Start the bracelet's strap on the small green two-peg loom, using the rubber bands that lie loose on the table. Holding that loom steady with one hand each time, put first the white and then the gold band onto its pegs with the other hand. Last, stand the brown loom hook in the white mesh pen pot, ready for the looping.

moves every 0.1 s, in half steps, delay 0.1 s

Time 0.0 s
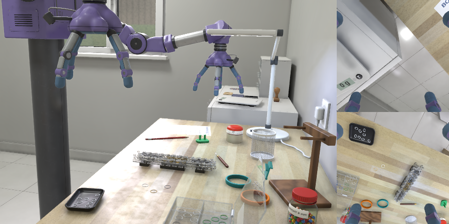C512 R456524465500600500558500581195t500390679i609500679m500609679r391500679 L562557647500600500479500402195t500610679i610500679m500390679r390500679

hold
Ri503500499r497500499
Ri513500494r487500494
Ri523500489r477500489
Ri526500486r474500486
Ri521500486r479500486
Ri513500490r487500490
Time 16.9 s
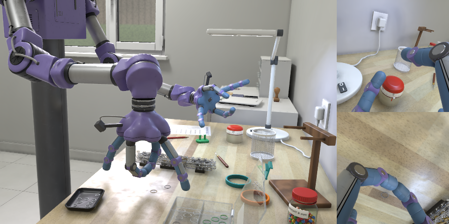C512 R487587456500600500548500588000t500497661i621500674m500512661r379500674 L563560577558494419455415474045t500532679i646500658m500468679r354500657

hold
hold
hold
hold
hold
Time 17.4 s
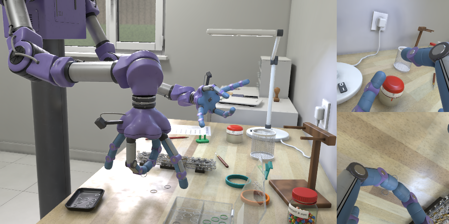C512 R487586456500600500547500588000t500497661i616500677m500512661r384500677 L563560577558494419455415474045t500532679i646500658m500468679r354500657

hold
hold
hold
hold
hold
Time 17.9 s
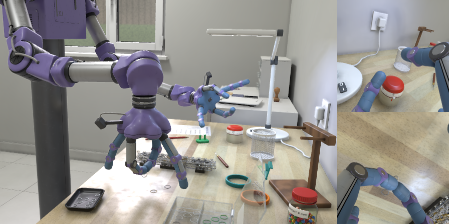C512 R487586456500600501547499588000t500497661i616500677m500512661r384500677 L563560577558494419455415474045t500532679i646500658m500468679r354500657

hold
hold
hold
hold
hold
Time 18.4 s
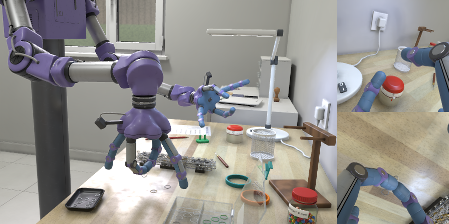C512 R487586456500600501547499588000t500497661i616500677m500512661r384500677 L563560577558494419455415474045t500532679i646500658m500468679r354500657

hold
hold
hold
hold
R503490522500504500500 L493520496
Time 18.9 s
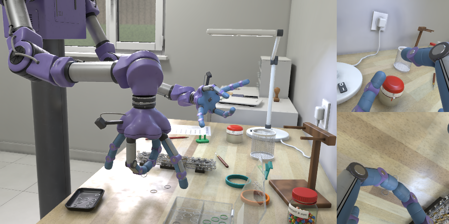C512 R487586456500600501547499588000t500497661i616500677m500512660r384500677 L563560577558494419455415474045t500532679i646500658m500468679r354500657

R507478548501508498500 L488542493
R515470572503510495500 L490550494
R518468584503514495500 L497542497
R525468595505514495500 L500528498
R528474598504514493500 L500516500
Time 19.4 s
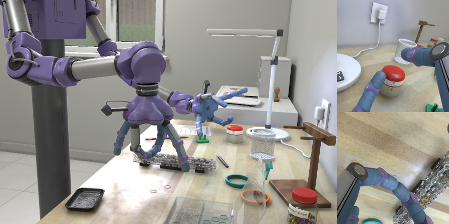C512 R491579472504600501555497583000t500497661i616500677m500512660r384500677 L561570576558493419455415474045t500532679i646500658m500468679r354500657

R532484597504512491500 L500510500
R535492596505512488500 L502508500
R539496595505512485500 L500508500r502500502
R541502595504512483500
R543504595502512481500 Lr502498502
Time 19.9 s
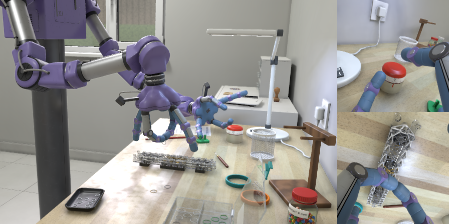C512 R500576497515599503564488576000t500497661i616500677m500512660r384500677 L561572576558494419455414474045t500532679i646500658m500468679r356502659

R545506594502512481500 Lr500498500
R545506594502512483500 L500502500r499498499
R549504591503514485500 Lr498498499
R552504588504516489500
R556504587503516495500 Lr496497497
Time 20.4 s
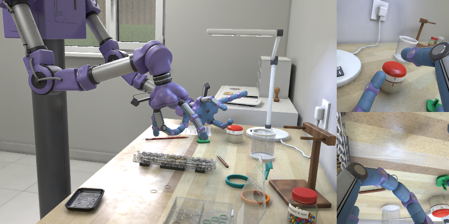C512 R513577522530595502570477568000t500497661i616500677m500512660r384500677 L561572576559494419455414474045t500532679i646500658m500468679r357501661

R560506586504514501500
R563506584506516507500 Lr493497493
R565506581505516513500 Lr493497494
R568506578506514517500 L498502500502500500500
R566508571505514519500 Lr494497494
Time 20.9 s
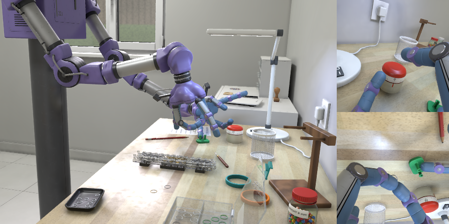C512 R529579544525597503580478556000t500497661i616500677m500512660r384500677 L561572576559494419456414475045t500532679i646500658m500468679r356501659

R560508560505512521500 Lr494497495
R547506550504510518500 L500504500
R536504537503508514500
R520504522 Lr494496494
hold
